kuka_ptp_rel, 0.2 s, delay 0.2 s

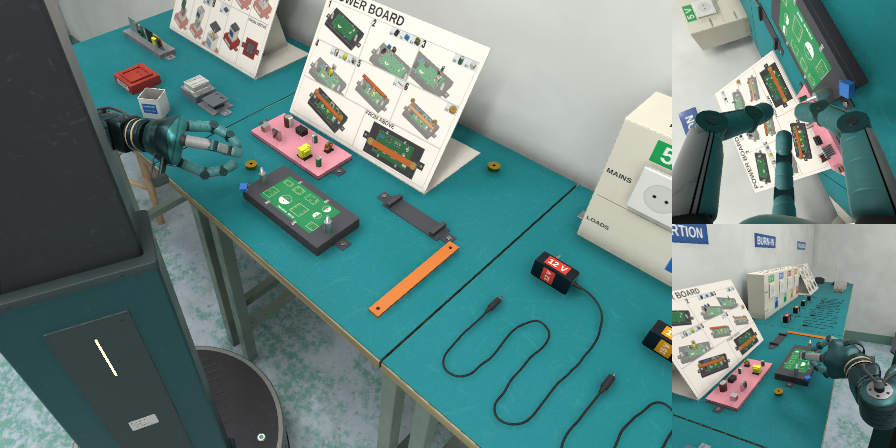R joints 23 -16 86 -92 -112 -30, 134 -281 114, -25 -90 -35, 76 5 -65, 26, tips 0 -21 152, 18 11 152, -19 11 152. Torso joints 822. Base. Camera -715 -174 754, 66 -24 -71, -36 -93 -2

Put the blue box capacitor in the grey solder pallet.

PTP_REL {A1 -0.38, A2 0.15, A3 -5.19, A4 -7.31, A5 4.45, A6 -11.41}
GRIP(26.1)
